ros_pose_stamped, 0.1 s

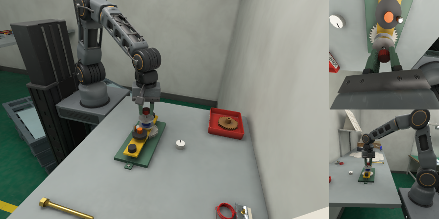R 428 -209 120, -1 0 -100, -95 -33 1, 27. Base. Camera 621 -750 482, -19 83 -53, 97 25 5
pose: {position: {x: 0.4283, y: -0.2087, z: 0.1199}, orientation: {x: 0.814, y: -0.581, z: -0.004, w: 0.003}}
gripper: {position: 0.0270}
base: {forward: 0.0000, left: 0.0000, turn_left: 0.000}

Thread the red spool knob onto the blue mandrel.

pose: {position: {x: 0.4298, y: -0.2123, z: 0.1144}, orientation: {x: 0.814, y: -0.581, z: -0.001, w: 0.004}}
gripper: {position: 0.0001}
